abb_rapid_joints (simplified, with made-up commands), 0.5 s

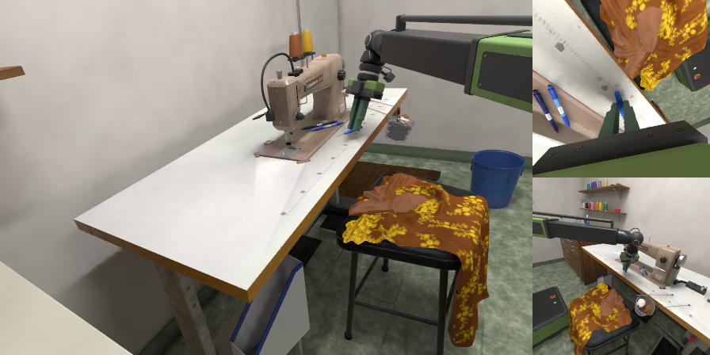R joints 50 333 21 -99 67, 643 -561 800, 17 36 -92, -90 43 0, 11. Torso joints 535. Camera 318 400 1175, 52 -71 -47, -84 -53 -14
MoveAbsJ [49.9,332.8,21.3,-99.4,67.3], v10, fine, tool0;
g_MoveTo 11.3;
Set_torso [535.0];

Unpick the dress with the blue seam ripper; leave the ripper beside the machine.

g_MoveTo 0.0;
Set_torso [518.4];
